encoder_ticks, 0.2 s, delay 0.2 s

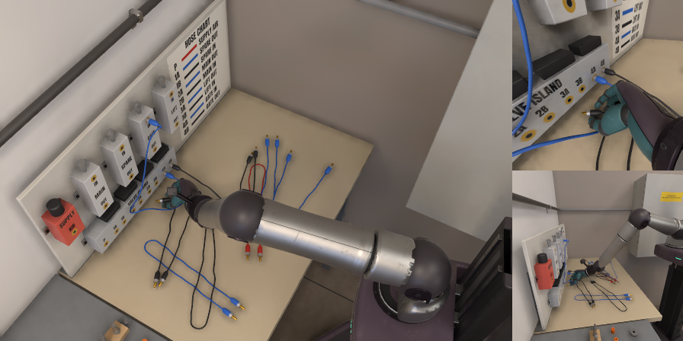R joints -2 79 -27 77 33 -20 70, 719 -225 14, 70 9 -71, 14 -99 1, 12, tips 16 28 124, 15 66 126, 7 44 74, -10 40 66, -21 39 59. Torso joints 791. Base. Camera 245 507 1280, 16 -57 -80, -96 -27 0
2023,2946,1746,2919,2421,1817,2840,12,16,28,124,15,66,126,7,44,74,-10,40,66,-21,39,59,791,0,0,2048

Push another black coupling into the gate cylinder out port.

2026,2948,1750,2918,2416,1814,2842,12,14,27,125,15,65,125,6,44,74,-10,40,65,-22,39,59,791,0,0,2048
